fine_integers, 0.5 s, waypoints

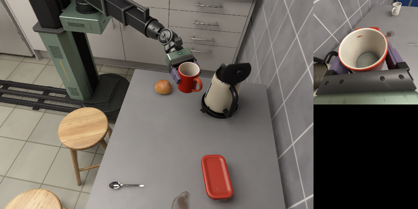R 666 -525 305, 55 -78 -31, -82 -57 0, 79. Camera 667 -1144 896, -12 61 -78, 98 19 -1
66639,-52467,30480,19301,-10098,14083,7881

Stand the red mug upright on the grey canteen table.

62982,-70811,30558,16402,-12757,12033,6400
